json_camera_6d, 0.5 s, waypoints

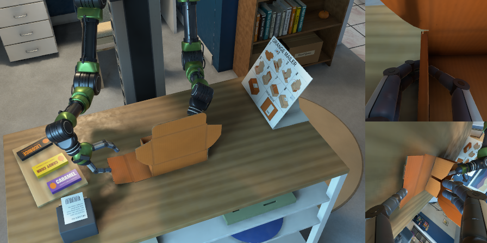R -279 146 1545, 84 21 50, 33 -93 -16, 71, tips 0 -48 145, 12 40 147, -12 40 147. L 82 116 1628, 30 95 2, -95 30 -12, 3, tips 0 10 143, 12 -12 145, -12 -9 144. Base. Camera 1241, -2 -72 -70
{"right": {"position": [-0.279, 0.146, 1.545], "rotation": [-0.438, -0.295, 0.849, 0.326, -0.932, -0.156], "gripper": 0.071, "thumb": [0.000, -0.048, 0.145], "index": [0.012, 0.040, 0.147], "middle": [-0.012, 0.040, 0.147]}, "left": {"position": [0.082, 0.116, 1.628], "rotation": [0.115, -0.017, -0.993, -0.946, 0.302, -0.115], "gripper": 0.003, "thumb": [0.000, 0.010, 0.143], "index": [0.012, -0.012, 0.145], "middle": [-0.012, -0.009, 0.144]}, "base": [0.000, 0.000, 0.000]}

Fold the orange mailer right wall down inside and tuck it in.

{"right": {"position": [-0.253, 0.117, 1.531], "rotation": [-0.435, -0.299, 0.850, 0.309, -0.936, -0.171], "gripper": 0.059, "thumb": [0.000, -0.036, 0.146], "index": [0.012, 0.041, 0.147], "middle": [-0.012, 0.041, 0.147]}, "left": {"position": [0.082, 0.120, 1.631], "rotation": [0.107, -0.038, -0.994, -0.945, 0.307, -0.113], "gripper": 0.000, "thumb": [0.000, -0.014, 0.129], "index": [0.012, 0.008, 0.136], "middle": [-0.012, 0.006, 0.136]}, "base": [0.000, 0.000, -0.001]}
